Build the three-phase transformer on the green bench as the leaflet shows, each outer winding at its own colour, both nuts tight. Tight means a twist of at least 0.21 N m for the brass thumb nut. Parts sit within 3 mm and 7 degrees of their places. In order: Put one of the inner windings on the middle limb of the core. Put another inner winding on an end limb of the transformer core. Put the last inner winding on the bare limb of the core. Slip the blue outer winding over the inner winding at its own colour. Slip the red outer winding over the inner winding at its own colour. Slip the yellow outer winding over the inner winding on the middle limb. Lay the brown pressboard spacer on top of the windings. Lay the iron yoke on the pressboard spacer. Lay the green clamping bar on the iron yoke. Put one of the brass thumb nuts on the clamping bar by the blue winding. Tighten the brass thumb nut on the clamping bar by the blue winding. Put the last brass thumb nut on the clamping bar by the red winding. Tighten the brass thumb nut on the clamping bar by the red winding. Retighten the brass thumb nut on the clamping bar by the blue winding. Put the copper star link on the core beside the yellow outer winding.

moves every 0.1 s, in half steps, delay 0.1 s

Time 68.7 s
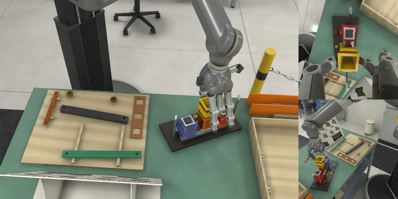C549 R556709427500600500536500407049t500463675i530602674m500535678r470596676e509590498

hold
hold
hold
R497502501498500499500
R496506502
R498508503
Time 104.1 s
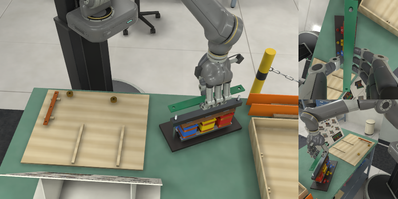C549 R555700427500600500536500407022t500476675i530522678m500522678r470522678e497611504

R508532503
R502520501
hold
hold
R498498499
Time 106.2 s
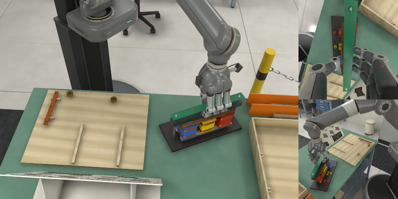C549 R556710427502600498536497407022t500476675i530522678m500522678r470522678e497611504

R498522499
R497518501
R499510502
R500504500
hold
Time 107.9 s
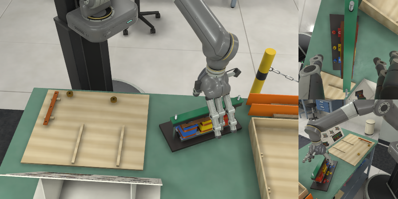C549 R556715427502600498536497407152t500408676i530622659m500590678r470624657e498613504

R493460503
R479442511
R456444518500492500500t500508500m500491500
R431464528499480502500t500512500m500487500
R421488533501470503500t500512500m500488500
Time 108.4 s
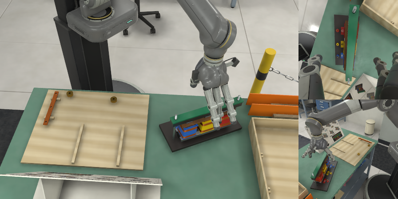C549 R549703430502600497540496408149t500412676i530624657m500585678r470624657e490602510

R422506534502466501500t500509500m500489500
R430516530502466501500t500508500m500488500
R437520527501466503500t500507500m500489500
R439520526501466503500t500506500m500489500
R442520525501466503500t500507499m500488500
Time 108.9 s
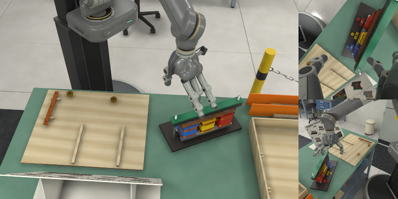C549 R530705438502600497565497424119t500425677i530624657m500567678r470624657e480594515

R443520524501466503500t500507499m500488500
R446520523501466503500t500508499m500488500
R446520523502466501500t500509500m500488500
R446520523502466501500t500509500m500488500
R449520522501466503500t500510500m500488500
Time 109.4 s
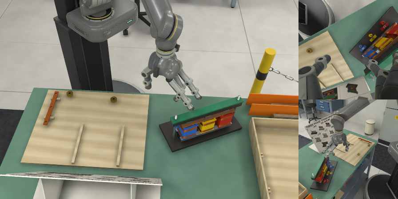C549 R513711445502600498588498453088t500437676i530624657m500548678r470624657e469588519

R449520522501466503500t500510500m500488500
R446520523502466501500t500510500m500489500
R446520523502466501500t500510500m500495500
R446520523501466503500t500512500m500496500
R443520524501466503500t500512500
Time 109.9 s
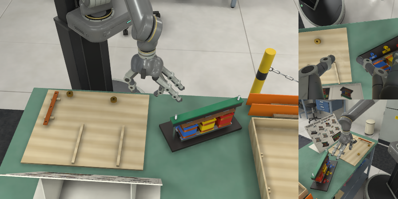C549 R498717451501600499599499485060t500450676i530624657m500534678r470624657e463586521

R440520524502466501500t500512500
R439522526500466500500t500502500m500495499
R437528527500466500500t500510498i500497503m500482495r500497503
R433532529502466501500t500502500i500501500m500499500r500501500
R433536529502468501500t500510498i500497503m500493498r500497503
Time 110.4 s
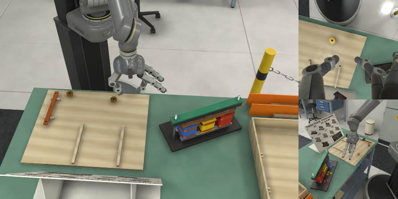C549 R481724459501600499598500519036t500463675i530623658m500523676r470623658e456584524

R437540527499474502500t500502500i500501499m500510502r500501499
R446542523499484502500i500501499
R461542518502494501500
R478536510t500499501
R491526504
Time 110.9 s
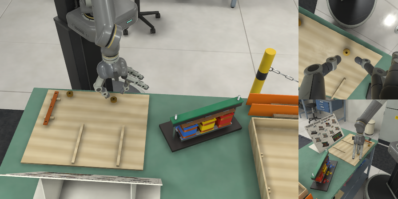C549 R468734464500600500594500535041t500467675i530624657m500531678r470624657e453585520

R499514502
R500504500
hold
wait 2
R500508500
R500516500
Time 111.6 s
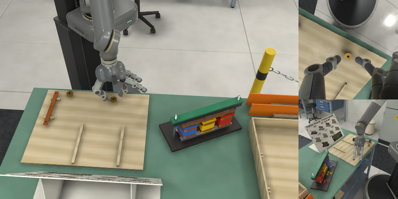C549 R466738465500600500594500535043t500466676i530624657m500531678r470624657e453586518

R500524500
R502526501
R502520501
R500512500
R500508500
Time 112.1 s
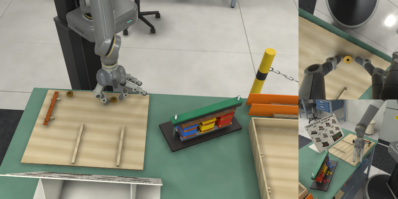C549 R467743465500600500594500535042t500466676i530624657m500532678r470624657e455588513

hold
Rm500501501
Rt500499500
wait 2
R500502500t500508501m500493501
R500498500t500511501m500489501
Rt500512500m500488500
